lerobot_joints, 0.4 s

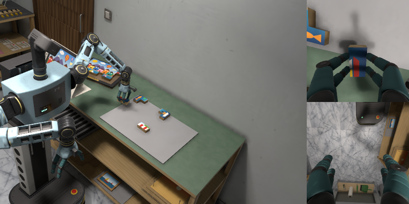R joints 113 48 -97 102 -73 97 144, 465 -192 288, -1 0 -100, 0 100 0, 112, tips 19 -66 131, 19 66 131, -19 66 131, -19 -66 131. L joints 59 131 -97 112 -81 54 -103, 156 584 72, -1 0 -100, 17 -99 0, 34, tips 18 25 131, 19 -26 131, -19 -26 131, -19 25 131. Torso joints 702. Base. Camera 1130 -743 1301, -39 70 -59, 81 57 15
{"right_j1.pos": 113.3, "right_j2.pos": 47.6, "right_j3.pos": -97.4, "right_j4.pos": 101.5, "right_j5.pos": -72.7, "right_j6.pos": 96.6, "right_j7.pos": 143.9, "right_grip.pos": 100, "right_thumb_x.pos": 18.6, "right_thumb_y.pos": -65.9, "right_thumb_z.pos": 131.2, "right_index_x.pos": 18.6, "right_index_y.pos": 65.7, "right_index_z.pos": 131.2, "right_middle_x.pos": -18.6, "right_middle_y.pos": 65.7, "right_middle_z.pos": 131.2, "right_ring_x.pos": -18.6, "right_ring_y.pos": -65.7, "right_ring_z.pos": 131.2, "left_j1.pos": 59.1, "left_j2.pos": 130.9, "left_j3.pos": -97.4, "left_j4.pos": 112.3, "left_j5.pos": -81.2, "left_j6.pos": 54.2, "left_j7.pos": -102.9, "left_grip.pos": 31, "left_thumb_x.pos": 18.4, "left_thumb_y.pos": 24.9, "left_thumb_z.pos": 130.8, "left_index_x.pos": 18.6, "left_index_y.pos": -25.7, "left_index_z.pos": 131.1, "left_middle_x.pos": -18.6, "left_middle_y.pos": -25.6, "left_middle_z.pos": 130.9, "left_ring_x.pos": -18.6, "left_ring_y.pos": 25.2, "left_ring_z.pos": 130.8, "t1.pos": 701.7, "forward.pos": 0.0, "left.pos": 0.0, "turn_left.pos": 0.0}

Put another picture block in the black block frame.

{"right_j1.pos": 113.5, "right_j2.pos": 47.9, "right_j3.pos": -97.3, "right_j4.pos": 102.0, "right_j5.pos": -72.6, "right_j6.pos": 96.6, "right_j7.pos": 144.1, "right_grip.pos": 100, "right_thumb_x.pos": 18.6, "right_thumb_y.pos": -65.8, "right_thumb_z.pos": 131.2, "right_index_x.pos": 18.6, "right_index_y.pos": 65.7, "right_index_z.pos": 131.2, "right_middle_x.pos": -18.6, "right_middle_y.pos": 65.7, "right_middle_z.pos": 131.2, "right_ring_x.pos": -18.6, "right_ring_y.pos": -65.7, "right_ring_z.pos": 131.2, "left_j1.pos": 59.1, "left_j2.pos": 131.2, "left_j3.pos": -97.5, "left_j4.pos": 112.5, "left_j5.pos": -81.2, "left_j6.pos": 54.1, "left_j7.pos": -103.0, "left_grip.pos": 18, "left_thumb_x.pos": 18.4, "left_thumb_y.pos": 15.9, "left_thumb_z.pos": 128.8, "left_index_x.pos": 18.6, "left_index_y.pos": -10.7, "left_index_z.pos": 127.2, "left_middle_x.pos": -18.6, "left_middle_y.pos": -11.6, "left_middle_z.pos": 127.1, "left_ring_x.pos": -18.6, "left_ring_y.pos": 11.4, "left_ring_z.pos": 127.0, "t1.pos": 701.7, "forward.pos": -62.3, "left.pos": 16.1, "turn_left.pos": 0.0}
